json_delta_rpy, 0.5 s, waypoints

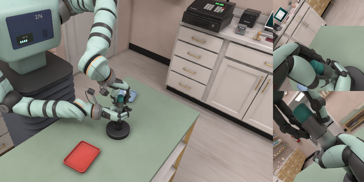R 547 86 103, 34 94 1, 94 -34 -1, 0, tips 19 52 93, 17 35 60, 4 33 58. L 533 36 161, 0 0 -100, -36 -93 0, 24, tips 14 -19 105, 21 -56 106, 5 -56 105. Base. Camera 887 -429 664, -42 68 -61, 80 59 10

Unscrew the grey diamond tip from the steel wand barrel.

{"right": {"position": {"x": 0.1, "y": 0.2, "z": 0.2}, "rotation": {"roll": -0.4, "pitch": -0.1, "yaw": 0.2}, "thumb": {"thumb_x": 1.3, "thumb_y": 9.0, "thumb_z": -6.5}, "index": {"index_x": -0.4, "index_y": 0.0, "index_z": -9.7}, "middle": {"middle_x": 0.2, "middle_y": 3.4, "middle_z": -4.5}}, "left": {"position": {"x": 0.6, "y": 0.5, "z": -1.1}, "rotation": {"roll": -0.1, "pitch": 0.1, "yaw": -55.9}, "grip": 0.44, "thumb": {"thumb_x": -1.2, "thumb_y": 3.9, "thumb_z": 0.0}, "index": {"index_x": -0.9, "index_y": -7.1, "index_z": -1.0}, "middle": {"middle_x": 0.0, "middle_y": -6.7, "middle_z": 0.0}}, "base": {"forward": 0.0, "left": -0.1, "turn_left": 0.0}}
